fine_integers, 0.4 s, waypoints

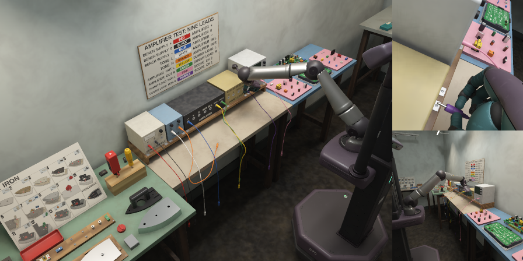R 699 94 904, 26 6 -96, -4 -100 -7, 0, tips 18 35 107, 19 55 108, 6 45 64, -10 43 58, -22 41 52. Base. Camera -464 1393 2113, 60 -46 -65, -65 -76 -6
69860,9441,90378,-30512,710,-4079,24,1752,3468,10655,1883,5486,10791,644,4498,6404,-981,4259,5754,-2206,4145,5179,0,0,0

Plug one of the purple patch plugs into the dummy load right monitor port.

70727,9471,90568,-30506,715,-4081,0,1788,3803,10494,1962,5073,10548,644,4502,6398,-1003,4178,5803,-2178,4151,5165,14,-25,1
